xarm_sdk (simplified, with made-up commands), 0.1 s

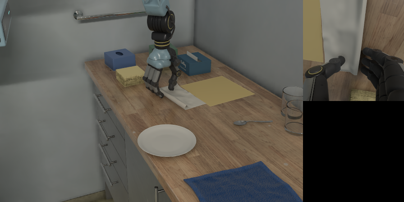R 713 77 25, 4 1 -100, -96 -27 -4, 46, tips 0 -36 176, 30 33 178, 0 34 178, -30 33 178. Camera 293 -1194 638, 25 86 -45, 96 -29 -2
arm.set_servo_cartesian([713.4, 76.9, 24.7, -177.8, 0.1, -74.1])
arm.set_gripper_position(256)
arm.move_thumb(0.0, -35.7, 176.1)
arm.move_index(30.3, 33.2, 177.8)
arm.move_middle(0.0, 33.6, 177.9)
arm.move_ring(-30.3, 33.1, 177.9)

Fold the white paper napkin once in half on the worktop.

arm.set_servo_cartesian([713.6, 76.0, 28.5, -180.5, 0.2, -74.6])
arm.set_gripper_position(220)
arm.move_thumb(0.0, -30.6, 176.1)
arm.move_index(30.3, 29.2, 177.8)
arm.move_middle(0.0, 29.6, 177.9)
arm.move_ring(-30.3, 29.1, 177.9)
